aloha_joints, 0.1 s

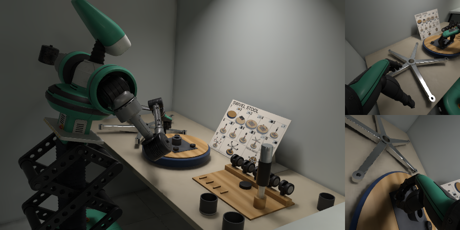R joints 46 21 -56 114 21 -79 21, 471 44 96, 6 -8 -100, 75 66 0, 22, tips 15 27 124, 24 64 126, 6 64 125, -10 43 55, -22 42 51. L joints 79 110 -79 88 147 -68 -45, 371 524 229, -15 -46 -88, -96 29 0, 96, tips 15 12 123, 21 -106 124, 4 -106 125, -12 -107 122, -28 -104 102. Torso joints 143. Base. Camera -478 -1505 761, 52 80 -29, 84 -53 5
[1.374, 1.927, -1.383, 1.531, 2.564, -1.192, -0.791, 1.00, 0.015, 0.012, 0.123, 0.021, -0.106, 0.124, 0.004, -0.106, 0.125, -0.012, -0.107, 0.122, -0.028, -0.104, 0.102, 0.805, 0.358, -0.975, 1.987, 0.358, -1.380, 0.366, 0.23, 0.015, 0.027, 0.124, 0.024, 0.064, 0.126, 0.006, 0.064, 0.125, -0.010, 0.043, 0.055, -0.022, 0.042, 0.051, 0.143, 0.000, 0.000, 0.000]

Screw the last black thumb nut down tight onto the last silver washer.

[1.374, 1.927, -1.383, 1.532, 2.564, -1.192, -0.791, 1.00, 0.015, 0.012, 0.123, 0.021, -0.106, 0.124, 0.004, -0.106, 0.125, -0.012, -0.107, 0.122, -0.028, -0.104, 0.102, 0.800, 0.362, -0.976, 1.987, 0.355, -1.374, 0.366, 0.07, 0.016, 0.039, 0.121, 0.023, 0.058, 0.124, 0.006, 0.058, 0.123, -0.010, 0.043, 0.056, -0.021, 0.041, 0.051, 0.143, 0.000, 0.000, 0.000]
